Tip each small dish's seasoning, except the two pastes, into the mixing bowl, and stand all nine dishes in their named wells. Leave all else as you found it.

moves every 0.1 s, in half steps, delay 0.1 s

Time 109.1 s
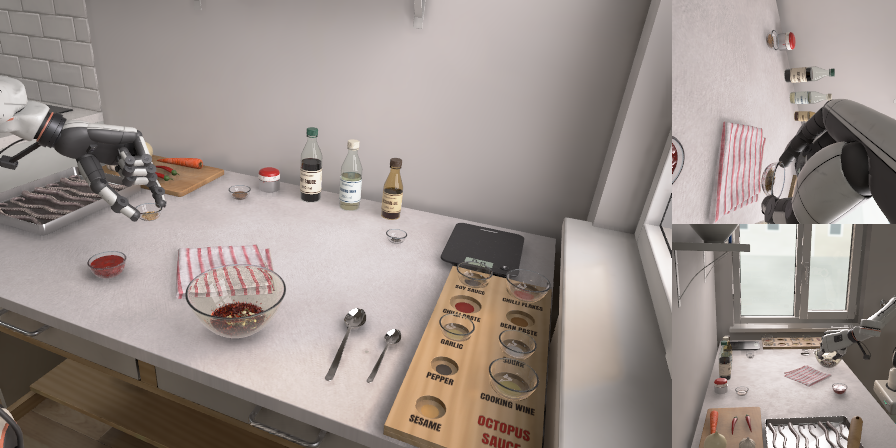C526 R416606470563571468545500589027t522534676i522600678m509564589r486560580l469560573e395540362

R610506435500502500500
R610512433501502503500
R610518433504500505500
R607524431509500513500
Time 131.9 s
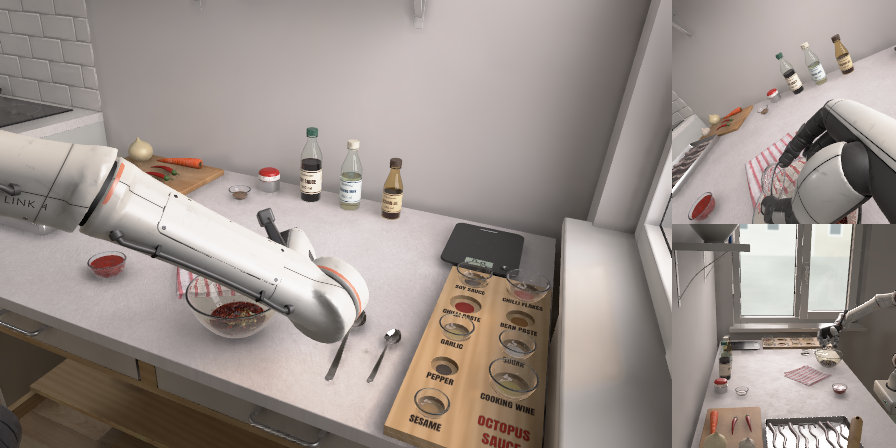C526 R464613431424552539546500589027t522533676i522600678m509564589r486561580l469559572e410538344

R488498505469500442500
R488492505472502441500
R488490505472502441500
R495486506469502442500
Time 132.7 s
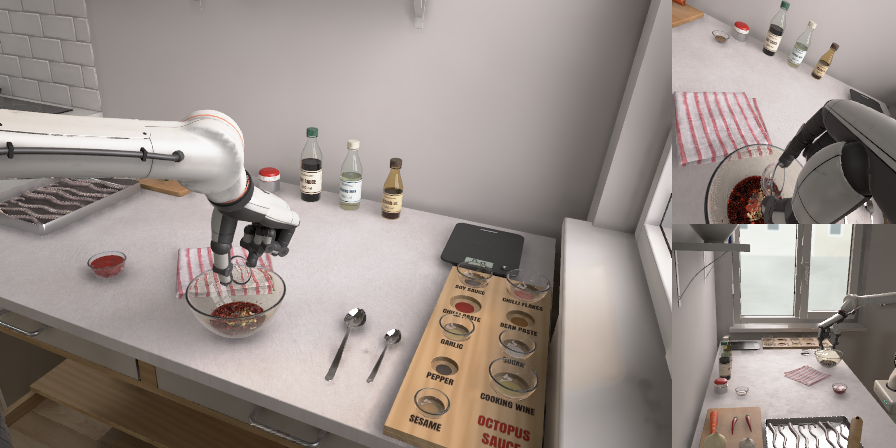C526 R469612431493600503551501586027t523533676i522600678m509564589r486561580l469559572e387540326

R584472484474526462500
R595478481473530466500
R598486480472532468500
R599490481469536468500
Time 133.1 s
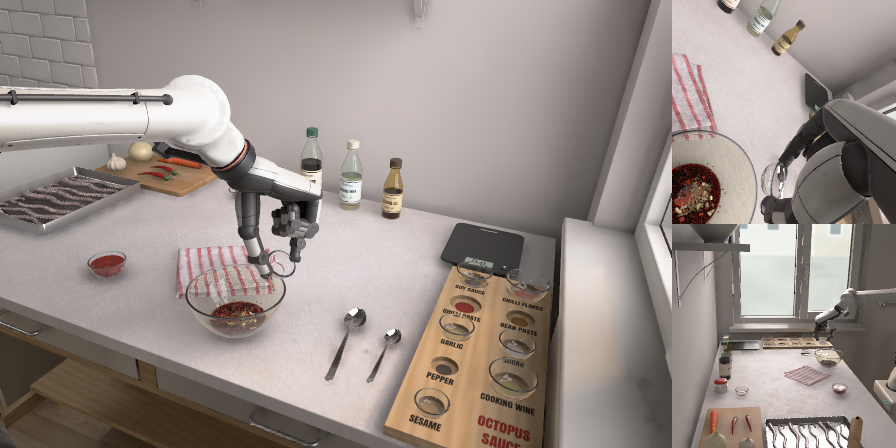C526 R489606427518597483567501574027t523533676i522600678m509564589r486561580l469559572e394538331

R603498483464538468500
R609508484458540468500t500511498
R614520479456540471500
R613532477462540478500
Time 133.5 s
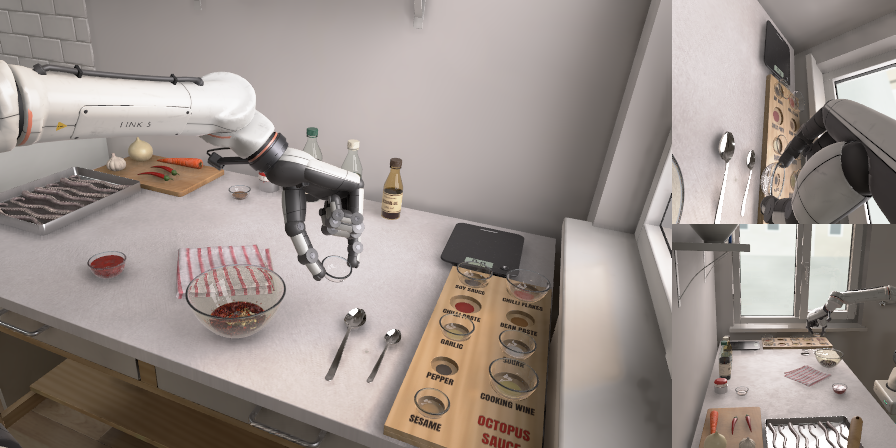C526 R512605422529583453585500553027t522533676i522600678m509564589r486561580l469559572e409538351

R611544471471542487500
R609556466481542493500
R603566460491538495500
R595574459496534498500
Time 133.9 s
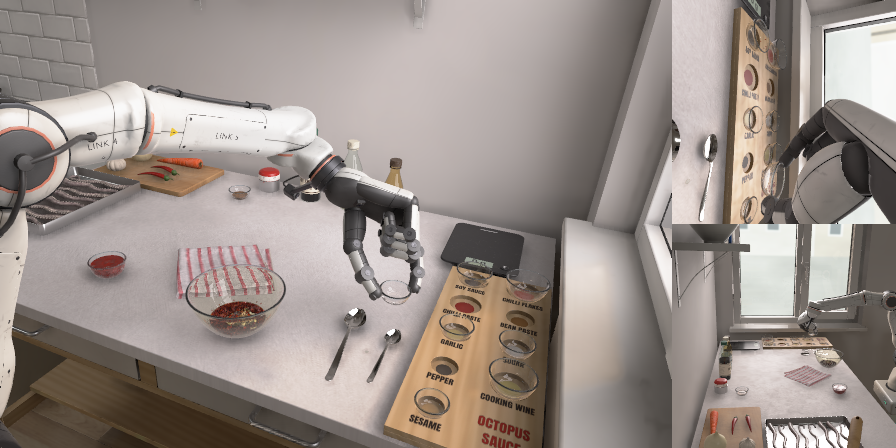C526 R532612416520572433596500529027t522533676i522600678m509564589r486561580l469559572e424544367

R580572462498528499500
R560562470498522499500
R538544479498514499500
R518526487
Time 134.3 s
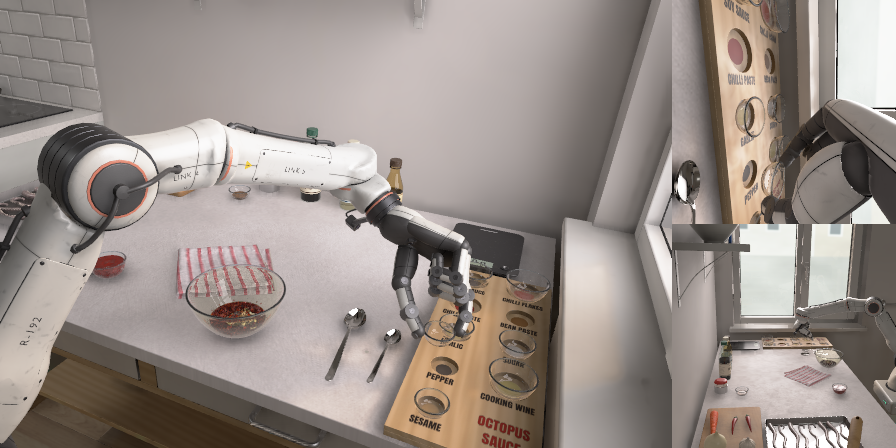C526 R549626410505571430600500507027t522533676i522600678m509564589r486561580l469559572e440554378

R505512491500502500500
hold
hold
hold
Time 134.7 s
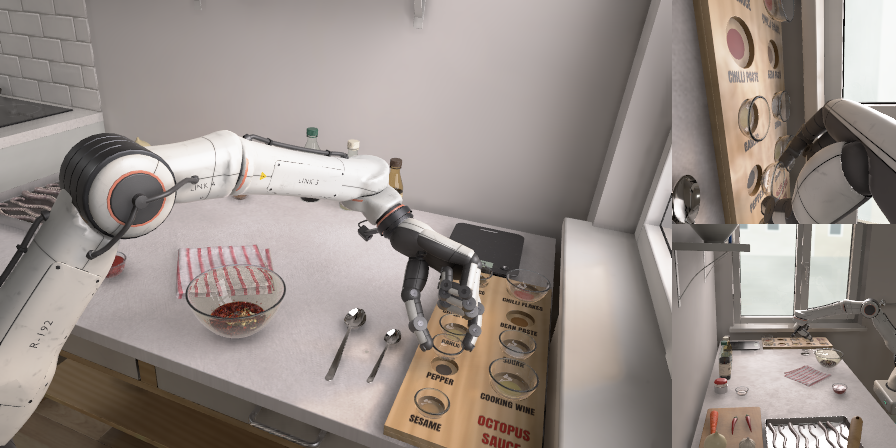C526 R551629408503571429600500504027t522533676i522600678m509564589r486561580l469559572e443557379

hold
hold
hold
R498500499
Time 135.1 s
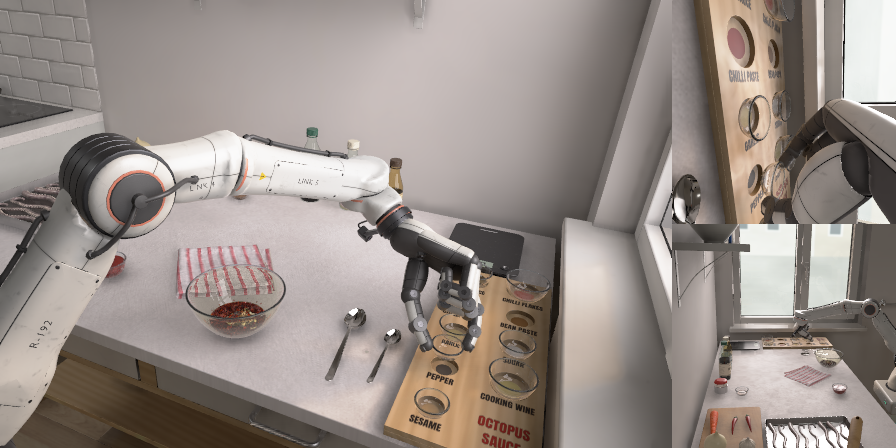C526 R551629408503571429600500504027t522533676i522600678m509564589r486561580l469559572e442557379

hold
hold
hold
R496502495
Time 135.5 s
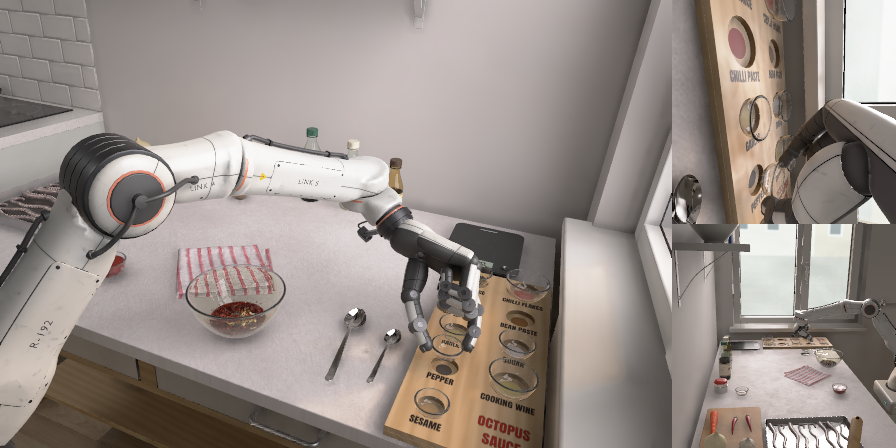C526 R551630408503571429600500504027t522533676i522600678m509564589r486561580l469559572e442557379

R496508491
R496514491
R496516494
R497516496
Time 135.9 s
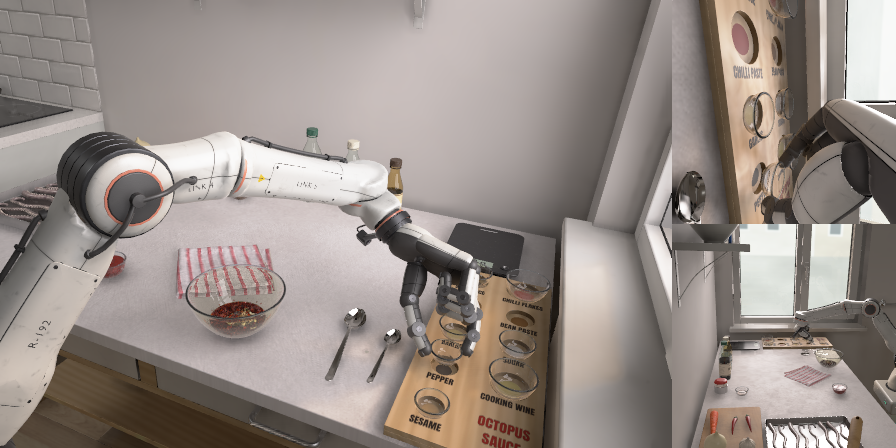C526 R551632407503571429600500504027t522533676i522600678m509564589r486561580l469559572e442556379

R499514497
R499508497
R498502499
hold
